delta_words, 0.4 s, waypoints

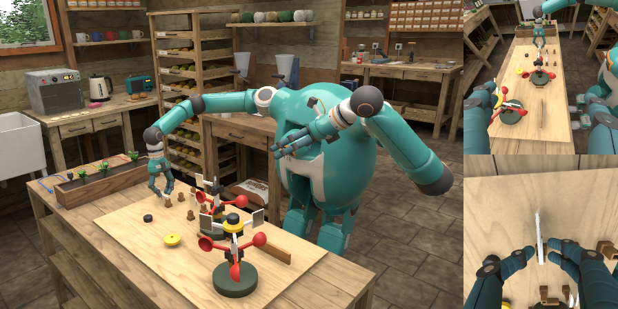R -301 649 1272, 9 99 -12, 71 2 70, 18, tips 0 -17 145, 12 18 146, -12 18 146. L 157 332 899, -61 62 49, 69 11 71, 126, tips 0 75 145, 12 -74 147, -12 -74 147. Base. Camera 715, -1 36 93, 100 3 0

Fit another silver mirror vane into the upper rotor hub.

R down 6 tipaway 0 open 2t500498501i500500501m500500501 L right 0 tipaway 0 B500500500
